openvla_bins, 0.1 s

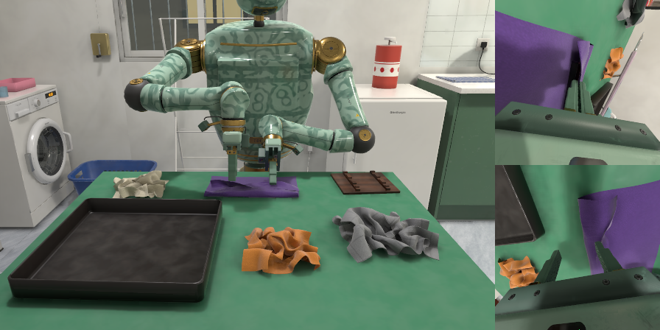R -41 25 1066, -1 99 16, 1 -16 99, 65. L 75 50 1129, -3 83 -56, -3 -56 -83, 2. Base. Camera 479, -1 -93 -36

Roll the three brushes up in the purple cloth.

128 131 126 135 128 127 150 128 128 128 128 128 128 2 128 128 128
